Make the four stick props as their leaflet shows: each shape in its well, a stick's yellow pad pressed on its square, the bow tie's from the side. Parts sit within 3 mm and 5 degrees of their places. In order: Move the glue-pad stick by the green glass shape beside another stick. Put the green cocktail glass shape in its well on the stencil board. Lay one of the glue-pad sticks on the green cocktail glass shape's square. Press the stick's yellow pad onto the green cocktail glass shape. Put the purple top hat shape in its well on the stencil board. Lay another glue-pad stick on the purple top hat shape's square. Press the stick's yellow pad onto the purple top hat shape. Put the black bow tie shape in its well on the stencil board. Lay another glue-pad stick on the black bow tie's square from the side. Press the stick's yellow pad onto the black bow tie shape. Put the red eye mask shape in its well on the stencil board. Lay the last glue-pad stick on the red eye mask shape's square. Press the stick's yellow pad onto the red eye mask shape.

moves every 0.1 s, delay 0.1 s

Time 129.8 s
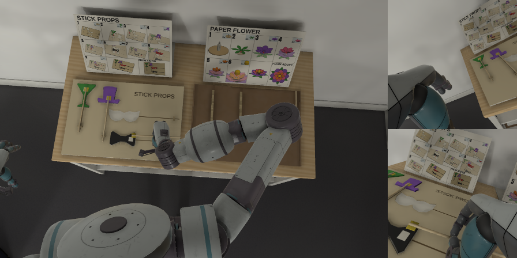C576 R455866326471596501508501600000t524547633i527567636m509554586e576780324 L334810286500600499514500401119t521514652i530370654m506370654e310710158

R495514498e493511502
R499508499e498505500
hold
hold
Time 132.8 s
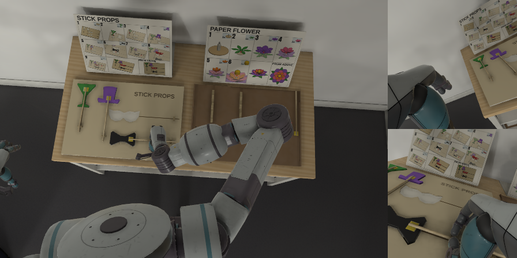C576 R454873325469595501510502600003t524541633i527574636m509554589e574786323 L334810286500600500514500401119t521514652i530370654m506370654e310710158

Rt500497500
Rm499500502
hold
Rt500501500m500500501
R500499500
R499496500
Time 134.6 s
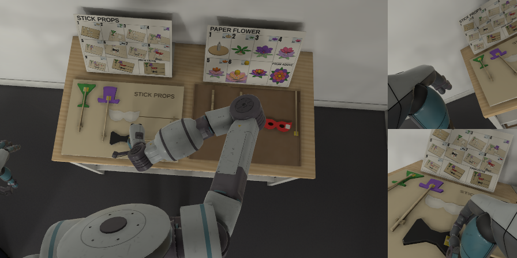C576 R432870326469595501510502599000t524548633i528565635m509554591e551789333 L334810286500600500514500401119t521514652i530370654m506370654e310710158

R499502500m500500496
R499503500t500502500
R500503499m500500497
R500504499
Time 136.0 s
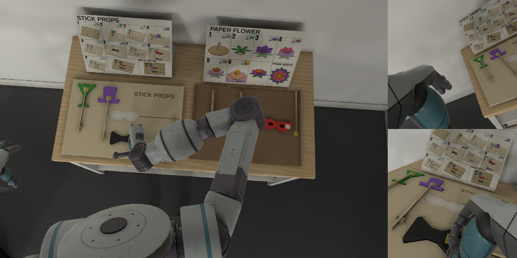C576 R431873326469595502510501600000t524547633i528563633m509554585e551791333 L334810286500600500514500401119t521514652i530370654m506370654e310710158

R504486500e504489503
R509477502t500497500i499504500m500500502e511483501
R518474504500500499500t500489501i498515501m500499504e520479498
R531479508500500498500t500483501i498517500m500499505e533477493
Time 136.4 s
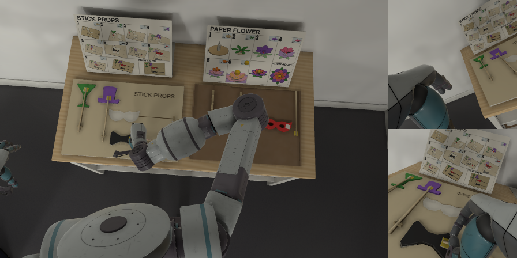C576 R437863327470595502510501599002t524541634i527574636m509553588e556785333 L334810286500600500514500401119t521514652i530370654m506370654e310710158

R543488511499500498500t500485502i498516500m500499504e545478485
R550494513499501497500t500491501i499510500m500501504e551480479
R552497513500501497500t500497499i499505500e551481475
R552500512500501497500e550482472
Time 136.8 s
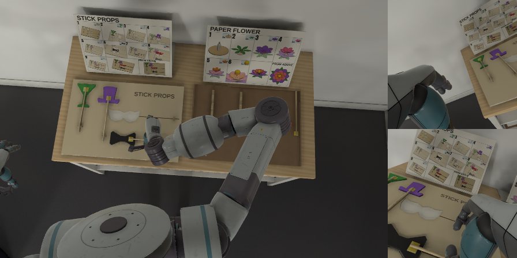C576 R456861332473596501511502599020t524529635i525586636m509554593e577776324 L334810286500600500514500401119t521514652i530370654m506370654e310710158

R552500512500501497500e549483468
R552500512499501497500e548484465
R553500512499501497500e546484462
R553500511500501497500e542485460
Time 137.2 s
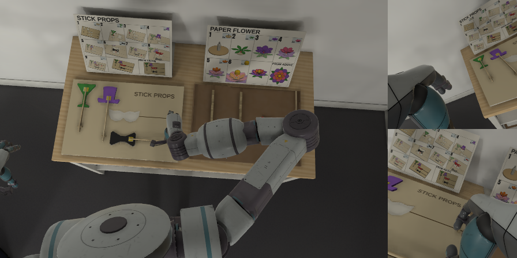C576 R479861337477597501512502599020t524530634i525587635m509554593e597769309 L334810286500600500514500401119t521514652i530370654m506370654e310710158

R553499510500501497500e540486457
R553501509500501497500e537489455
R553500509500501497500e534491453
R553500509500501497500e531490453
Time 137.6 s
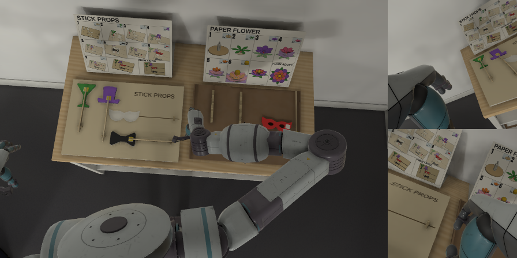C576 R506861341482598501514501599020t524530634i525587635m509554593e614764289 L334810286500600500514500401119t521514652i530370654m506370654e310710158

R553500508500501497500e528492452
R553499507500501497500e525494451
R553500506499501497500e523495451
R554500505500501497500e519497451
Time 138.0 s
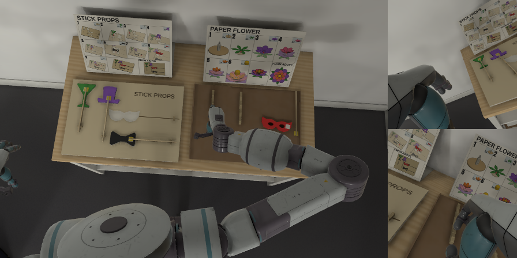C576 R526861344486599501515501599020t524530634i525587635m509554593e625761268 L334810286500600500514500401119t521514652i530370654m506370654e310710158

R553500504500501497500
R553499504500501497500
R553500503500501497500
R554500503500501497500
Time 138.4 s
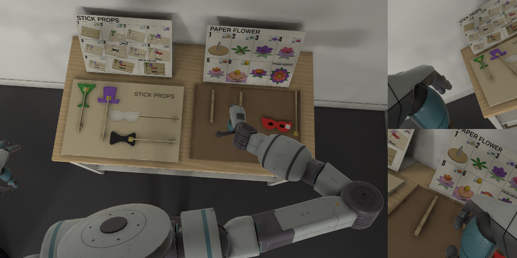C576 R553861345491600501516501599020t524530634i525587635m509554593e631760248 L334810286500600500514500401119t521514652i530370654m506370654e310710158

R554500502500501497500
R554500501500501497500e504501464
R554500501500501497500e502502466
R554500501500501497500e502501471
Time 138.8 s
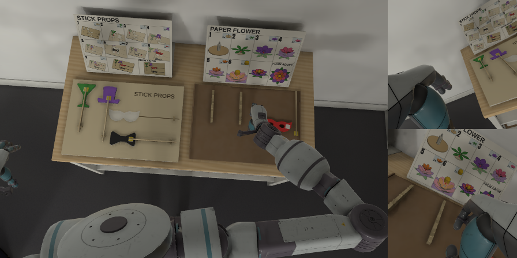C576 R573861345494600500517501599020t524530634i525587635m509554593e633760232 L334810286500600500514500401119t521514652i530370654m506370654e311710158

R553500501500501497500e501500475
R550505500500501497500e500500481
R545510500500501497500e500499488
R534516500e500499496
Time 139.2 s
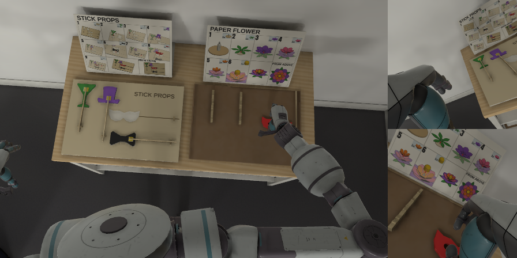C576 R595863345498600500518500598020t524530634i525587635m509554593e633760223 L334810286500600500514500401119t521514652i530370654m506370654e310710158

R522521500500500498500e500501505
R511520500e500501507
R504514500e500500507
R501508499e500501504
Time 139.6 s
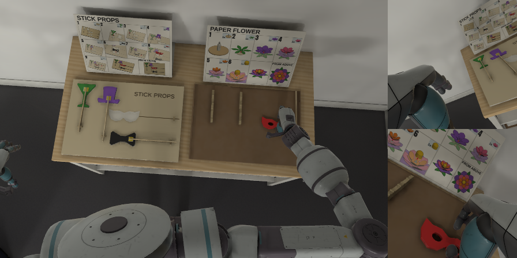C576 R602871345500600499518501598020t524530634i525587635m509554593e633760225 L334810286500600500514500401119t521514652i530370654m506370654e310710158

R500502500500500500500
hold
hold
R499503500
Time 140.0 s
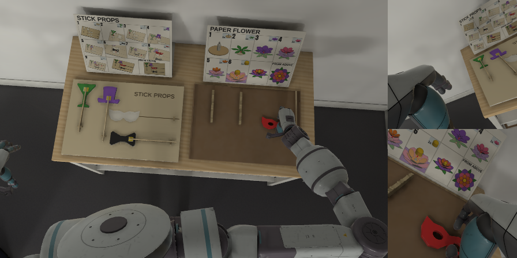C576 R602871345500600500518500598020t524530634i525587635m509554593e633760226 L334810286500600500514500401119t521514652i530370654m506370654e310710158

R499505500
R499507500499500499500
R500508500
R500508501
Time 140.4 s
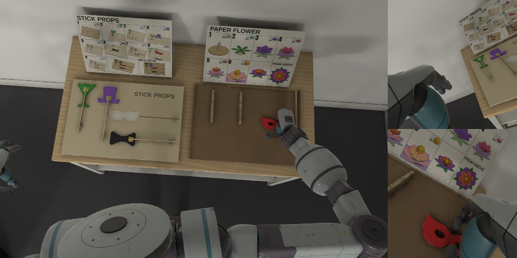C576 R602875345501600499518501598020t524530634i525587635m509554593e633760228 L334810286500600500514500401119t521514652i530370654m506370654e310710158

R500506501
R500503500
hold
hold
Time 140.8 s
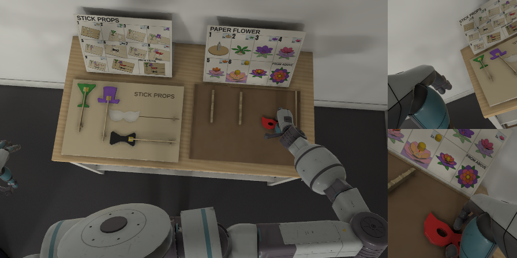C576 R601876345501600499518501598020t524530634i525587635m509554593e633760229 L334810286500600500514500401119t521514652i530370654m506370654e310710158

Rt500502500i500498500
Rt500505500i501495500
Ri501495500
Ri501495500
Rt500502500i500495500
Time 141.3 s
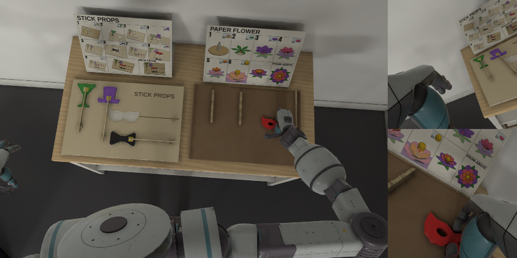C576 R601876345501600499518501598014t524534634i526582635m509554593e633760229 L334810286500600500514500401119t521514652i530370654m506370654e310710158

Ri500495500
Rt500502500i500495500
Rt500501498i500497498m500500499
Rt501505497i501495497m500500496
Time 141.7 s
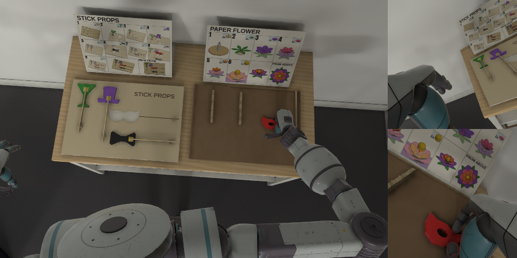C576 R601876345501600499518501598011t524534634i526578636m509554593e633760229 L334810286500600500514500401119t521514652i530370654m506370654e310710158

Rt501508496i501492495
Rm500500496
Rt501509497i502490496m500500496
Rm500500496
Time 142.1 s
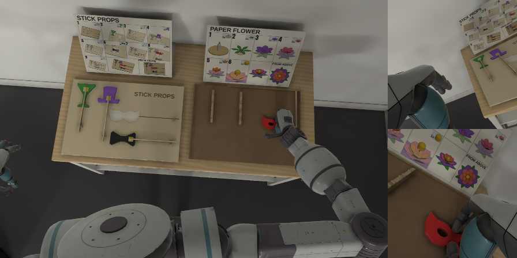C576 R601876345501600499518501598011t524535634i526578636m509554587e633760229 L334810286500600500514500401119t521514652i530370654m506370654e310710158

Rm500500496
hold
R500496500m500500496
R500492500t500507497i501493497m500500496
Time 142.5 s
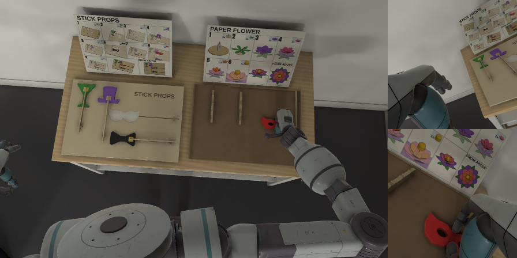C576 R601875345501600499518501598011t524534634i526578636m509554583e633760229 L334810286500600500514500401119t521514652i530370654m506370654e310710158

R500489500t500504498i500495498
R500488500i501495498m500501498
R500487500
R500487500m500501499
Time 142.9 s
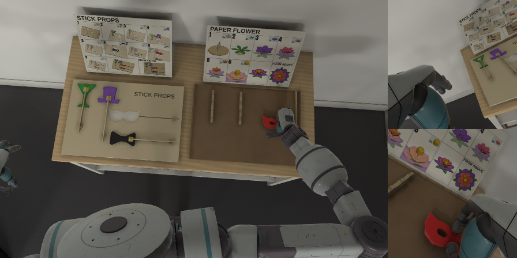C576 R602869345501600499518501598012t524534634i526578636m509555579e633760226 L334810286500600500514500401119t521514652i530370654m506370654e310710158

R500493500t501505498m500501499
R500498500
Rt500504498
hold
R500499500
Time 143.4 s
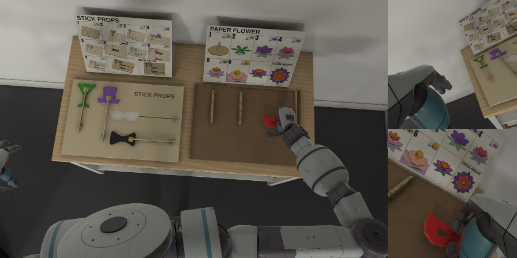C576 R602868345501600499518501598012t524534634i526578636m509556578e633759225 L334810286500600500514500401119t521514652i530370654m506370654e310710158

R498493500
R494487500e500502495
R484485500e500503497
R472486501e500502504
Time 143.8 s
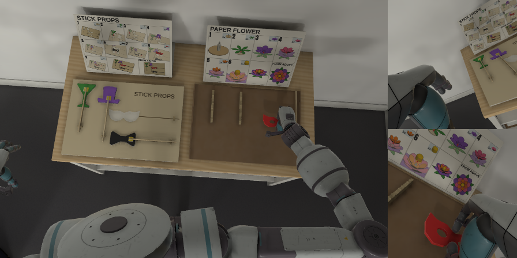C576 R598864345501600499518501598012t524534634i526578636m509556578e633760223 L334810286500600500514500401119t521514652i530370654m506370654e310710158

R459491502500499500500e500501514
R450495503i501494497e499501524
R446499503499499500500t501505498e498501531
R445500503t501506498i501493497
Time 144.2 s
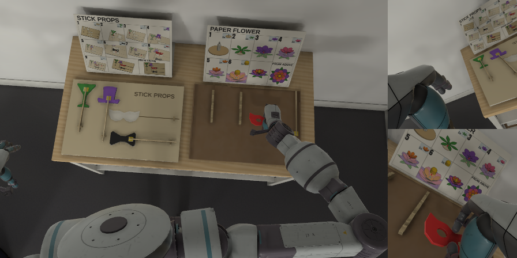C576 R578861346501600499517501599012t524534634i526578636m509556578e633760233 L334810286500600500514500401119t521514652i530370654m506370654e310710158

R445500503500498500500t501507497i501492496
R445500502t500508497i501491496
R444500502t501509496
R444500503500499500500t501510496i502490495
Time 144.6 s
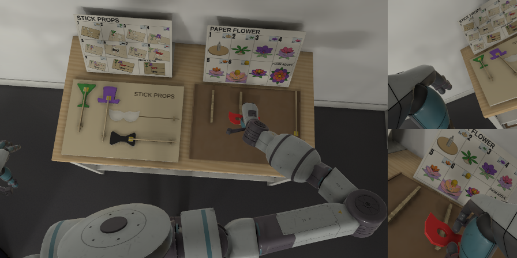C576 R554861348501600499515501599012t524534634i526578636m509556578e630760252 L334810286500600500514500401119t521514652i530370654m506370654e310710158

R444500503499498500500t501509496e485499553
R444500503e480500556
R444500503500498500500e477500556
R444501502e473502556
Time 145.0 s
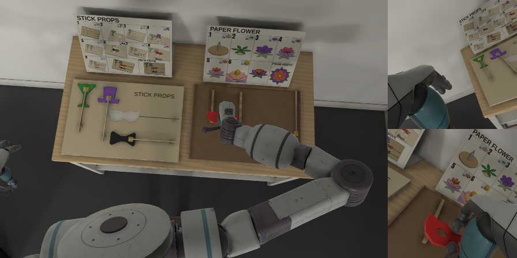C576 R530861349501600499513501599012t524534634i526578636m509556578e622761276 L334810286500600499514499401119t521514652i530370654m506370654e310710158

R445499502500499500500e469503555
R445500502500499500500e465504554
R445500502500498500500e461505552
R444500503e459506550
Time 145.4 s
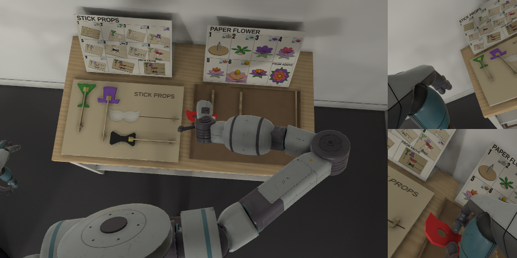C576 R506861350501600499511501599012t524534634i526578636m509556578e607762299 L334810286500600499514500401119t521514652i530370654m506370654e310710158

R444500503e456506548
R444500502500499500500e453506545
R444500502500498500500e451507541
R445500502e450507537
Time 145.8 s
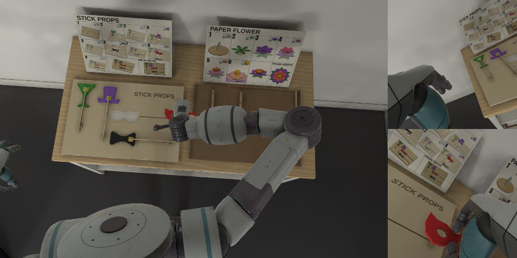C576 R481861352501600499509501600012t524534634i526578636m509556578e586765319 L334810286500600499514499401119t521514652i530370654m506370654e310710158

R445500502500499500500e449506534
R445499503500498500500e448507530
R445500502e448508526
R444499502501499501500e447508523
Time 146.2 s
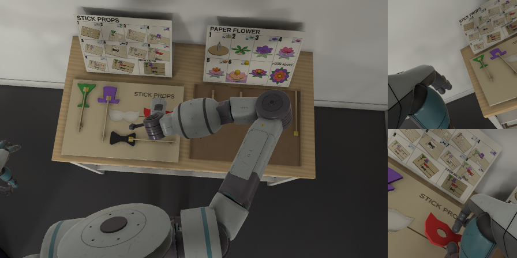C576 R457861353501600499508501600012t524534634i526578636m509556578e564768333 L334810286500600499514499401119t521514652i530370654m506370654e310710158

R444500502501499501500e447507520
R445501502500498500500e447509516
R448502503e450508513
R452506502e453509510
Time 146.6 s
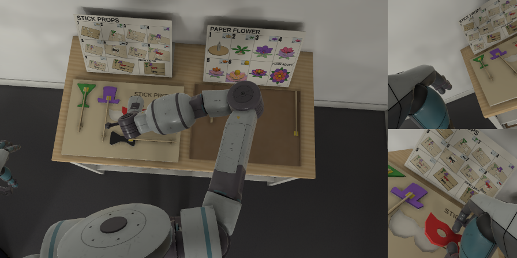C576 R433861354501600499506501600012t524534634i526578636m509556578e541771340 L334810286500600499514499401119t521514652i530370654m506370654e310710158

R462512501501499501500e463511506
R473515501
R486517501
R495514500
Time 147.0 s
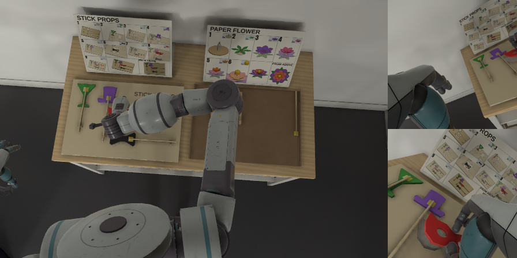C576 R421867355501600499505501600012t524534634i526578636m509556578e528777342 L334810286500600500514500401119t521514652i530370654m506370654e311710158

R500508500
hold
hold
hold
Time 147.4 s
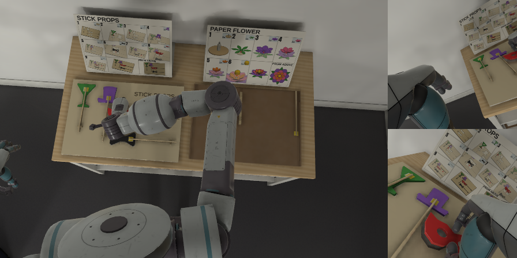C576 R420869355501600500505500600012t524534634i526578636m509556578e528778342 L334810286500600500514500401119t521514652i530370654m506370654e311710158

hold
R500502501
R500504501500499500500
R500505500
R500505500500499500500
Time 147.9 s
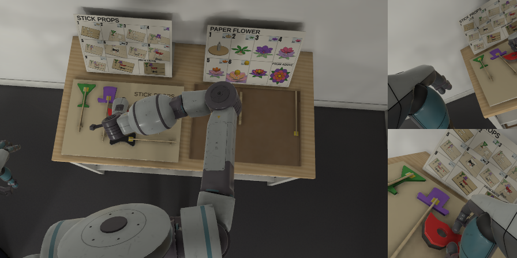C576 R420871355501600500504500600012t524534634i526578636m509556578e528779342 L334810286500600500514500401119t521514652i530370654m506370654e311710158

R500505500
R500505501e498499500
R500505501
R500505500
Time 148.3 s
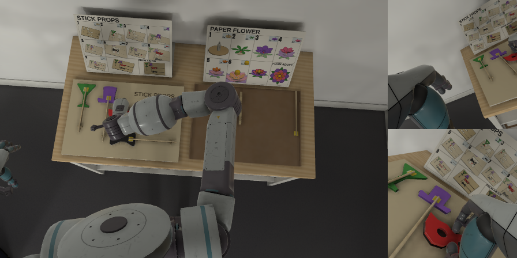C576 R420873355501600500503500600012t524534634i526578636m509556578e527779342 L334810286500600500514500401119t521514652i530370654m506370654e310710158

R501505499
R500503500
R500502501
R500502500
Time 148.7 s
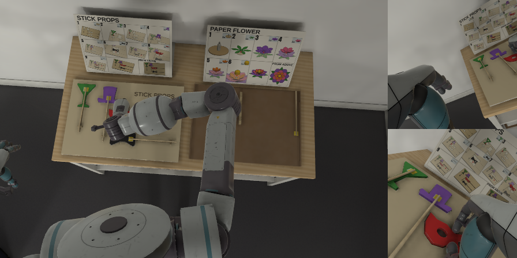C576 R420874355501600500503500600012t524534634i526578636m509556578e527780341 L334810286500600500514500401119t521514652i530370654m506370654e310710158

R500500500
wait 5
Rt500506498i501494497
Rt500501500i500499500
Rt500499500i500501500
hold
Rt500498500i500502500
Rt500496500i499505500m500499505
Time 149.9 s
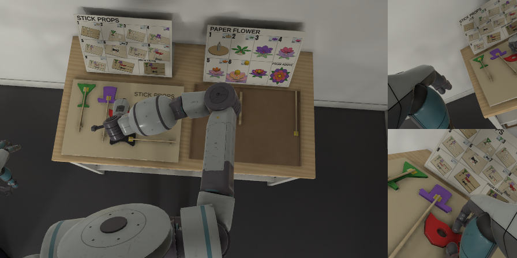C576 R420874355501600500503500600014t524533634i526579636m509556578e527780341 L334810286500600500514500401119t521514652i530370654m506370654e310710158

Rt500495500i499507499m500498509
Rt500497499m500498509
Rt500500499m500500507
Rt500501500m500500505
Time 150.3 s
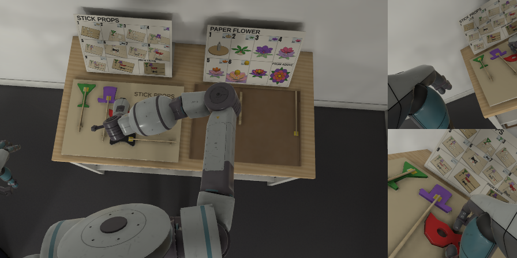C576 R420874355501600500503500600020t524529633i525586635m509554589e527780341 L334810286500600500514500401119t521514652i530370654m506370654e310710158

Rm500501504
hold
R500497500
R501491500
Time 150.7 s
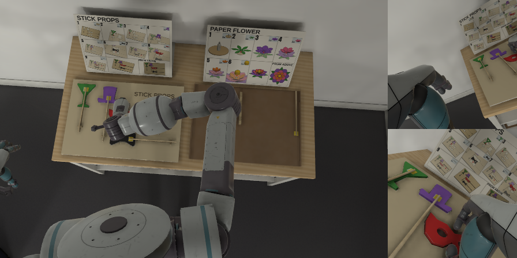C576 R420874355501600500503500600020t524530633i525586635m509555592e527780341 L334810286500600500514500401119t521514652i530370654m506370654e310710158

R504484500500499500500t500503500i500498500
R509476500499498500500t500506500i501494500
R519474500499496500500t500509500i501491501e526479500
R534477501500493501500t500510500i501490501e543477495
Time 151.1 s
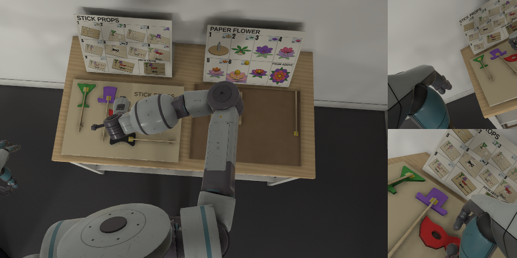C576 R425865355500600499500501600012t524535634i526580635m509555593e534774341 L334810286500600500514500401119t521514652i530370654m506370654e311710158

R546485501500490502500i501495500e558480489
R552492502499489503500t500497499i500499499e566484482
R555499501499488502500t500496498i501497498m500500499e568488476
R554499502499488502500t500496500i500498500m499500500e567488471
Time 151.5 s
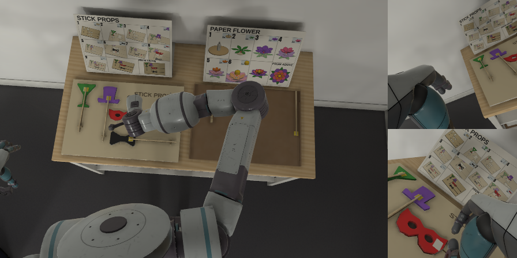C576 R443861355498600499486500599006t524539633i527575635m509555593e561767334 L334810286500600500514500401119t521514652i530370654m506370654e311710158

R554501501499488503500t500502501e567489466
R554501501499489503500t500504501e565490462
R555500502499489502500t500501500m500500501e561488459
R555500502499488502500t500504498i500496498m500500499e555485457
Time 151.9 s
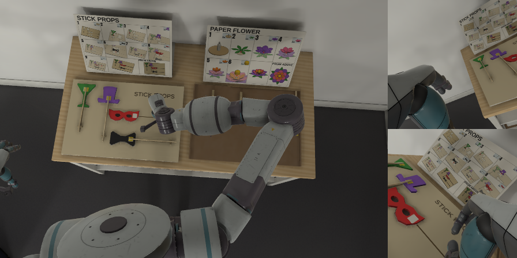C576 R469861356495600498467500594004t524540633i527574635m508555593e588762318 L334810286500600500514500401119t521514652i530370654m506370654e311710158

R555500502499488503500t500502500i499500500m500500501e551486454
R555500502498489503500t500502499i500499499m501500500e545486454
R554500502498489502500t500501501i500502501m500500501e541491453
R554500503498488502500e537497452
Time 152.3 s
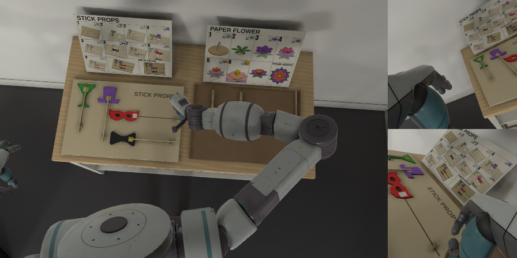C576 R493860356492600495451500587001t524542633i527572635m509555593e608757298 L334810286500600500514500401119t521514652i530370654m506370654e310710158

R554501503498489502500e532500454
R551500503499490502500e525498460
R548500502499490501500e519494467
R547500503498490501500e515496471
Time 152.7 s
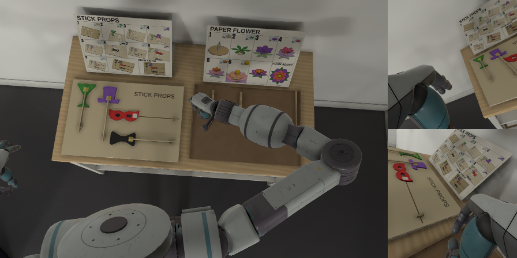C576 R515861356491599492437500578001t524543633i527573635m508555593e619756280 L334810286500600500514500401119t521514652i530370654m506370654e311710158

R545501503498490501500e513503473
R546501502498490501500e513510471
R550501502498489501500e510511475
R552500502498488502500
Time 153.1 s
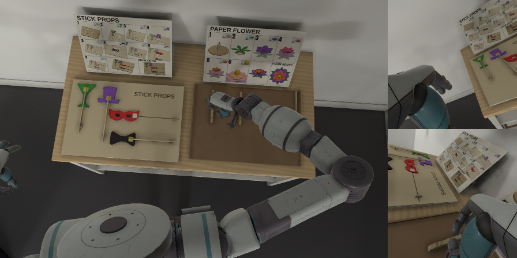C576 R533861357490599489427500569001t524543633i527574635m508555593e625759267 L334810286500600500514500401119t521514652i530370654m506370654e310710158

R553500502498488501500
R553500502497488501500
R553500502497488501500
R554501503497488500500
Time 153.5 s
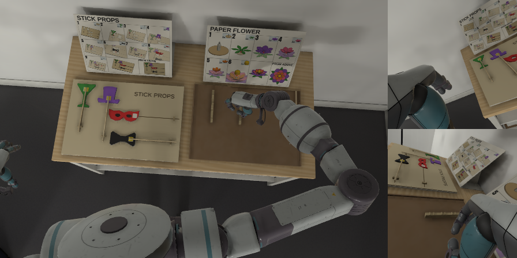C576 R556860357490598485416500555001t524543633i527574635m508555593e627760261 L334810286500600500514500401119t521514652i530370654m506370654e310710158

R554501503497488500500
R553501502497488500500
R553502502497488500500e496499512
R553501502497487500500e494498516
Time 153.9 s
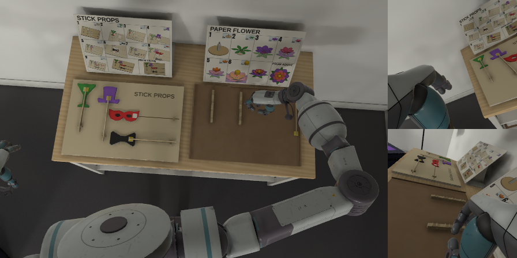C576 R579861358491598481408499540001t524543633i527574635m508555593e626760263 L334810286500600500514500401119t521514652i530370654m506370654e311710158

R553500503497487499500e492499521
R553501502497488499500
R553501502496488499500
R552505502496488498500
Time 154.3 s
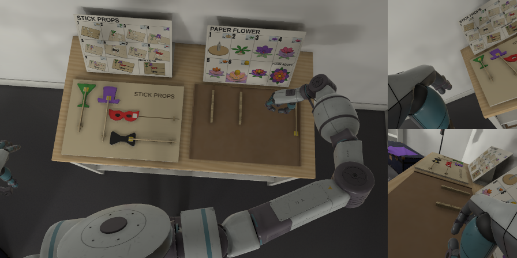C576 R603860358493597477403498523001t524543633i527574635m508555593e623761272 L334810286500600500513500401119t521514652i530370654m506370654e310710158

R548510503497488498500
R539517502497490498500
R526523501497493498500e482512530
R514523501498496498500e486512522
